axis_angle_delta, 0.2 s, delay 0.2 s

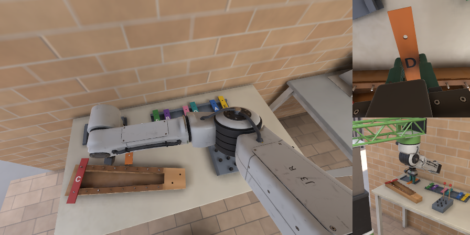R 683 407 869, 0 0 -100, 17 -99 0, 29. Base. Camera 509 199 1422, 51 3 -86, 5 -100 0

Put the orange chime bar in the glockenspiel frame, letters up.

position: -7.1 7.2 -0.1; rotation: 0.09 0.02 -1.00 4.2; gripper: 0.0
base: 0.0 0.0 0.0
